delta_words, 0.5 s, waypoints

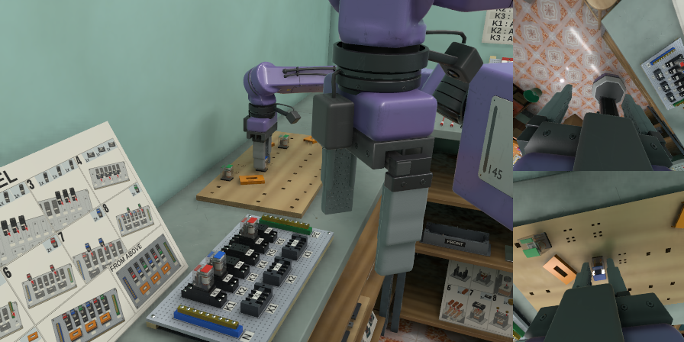R 17 510 1270, 0 100 0, 35 0 94, 31. L 92 219 398, 0 100 0, -28 0 96, 94. Camera 549, 0 39 92, 100 -1 0

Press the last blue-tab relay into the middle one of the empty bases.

R right 0 tipaway 0 close 31 L near 1
